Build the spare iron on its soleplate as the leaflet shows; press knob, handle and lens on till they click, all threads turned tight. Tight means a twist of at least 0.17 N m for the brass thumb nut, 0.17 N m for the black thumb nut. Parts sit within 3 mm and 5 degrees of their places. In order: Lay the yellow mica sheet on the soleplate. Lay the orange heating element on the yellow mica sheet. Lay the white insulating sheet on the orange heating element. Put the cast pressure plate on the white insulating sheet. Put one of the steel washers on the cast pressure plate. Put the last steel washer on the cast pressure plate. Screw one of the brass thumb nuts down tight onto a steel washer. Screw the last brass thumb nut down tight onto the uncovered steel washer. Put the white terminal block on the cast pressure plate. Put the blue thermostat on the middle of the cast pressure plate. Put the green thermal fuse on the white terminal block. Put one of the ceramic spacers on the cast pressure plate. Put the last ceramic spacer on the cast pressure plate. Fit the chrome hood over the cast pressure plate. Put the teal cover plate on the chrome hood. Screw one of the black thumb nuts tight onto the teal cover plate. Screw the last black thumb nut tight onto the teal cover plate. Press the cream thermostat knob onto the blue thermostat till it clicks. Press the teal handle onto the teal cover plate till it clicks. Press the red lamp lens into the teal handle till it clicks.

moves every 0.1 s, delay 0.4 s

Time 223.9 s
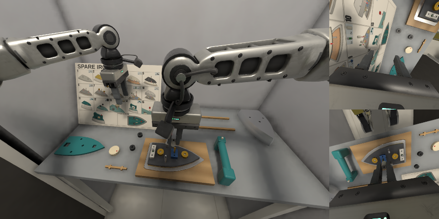C537 R507571299500600500400500509013e578509292 L458562347500600500491500400058e407517296

hold
R500500500
hold
hold
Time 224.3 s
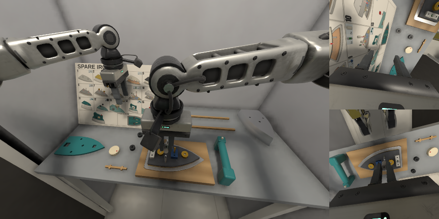C537 R503574296500600500400500509013e574510293 L458562347500600500491500400058e407517296

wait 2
R500505500
R500510500
R500512500
R500512500
R500510500
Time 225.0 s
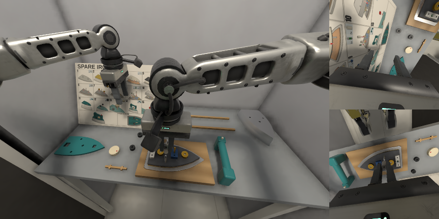C537 R503575296500600500400500509013e574510294 L458562347500600500491500400058e407517296

R500507500
hold
R500501500
hold
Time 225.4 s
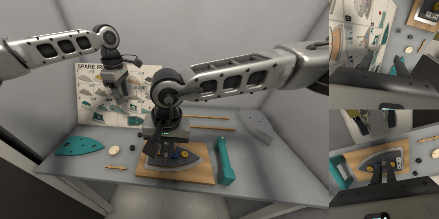C537 R503580296500600500400500509013e574512294 L458562347500600500491500400058e407517296

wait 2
R500505500
R500512500
R500518500e497505502
R500521501
R500517500
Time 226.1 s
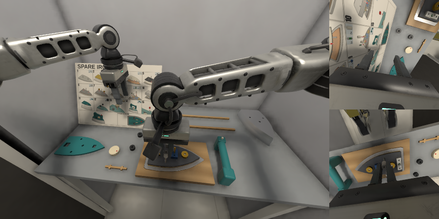C537 R502581296500600500400500509013e574513295 L458562347500600500491500400058e407517296

R500512500
hold
hold
hold
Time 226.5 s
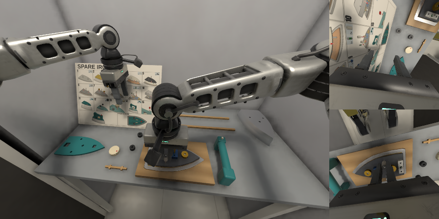C537 R502588296500600500400500509013e573516296 L458562347500600500491500400058e407517296

R500500500500500500540
R500500500500500500540
R500500500500500500540
R500500500500500500540
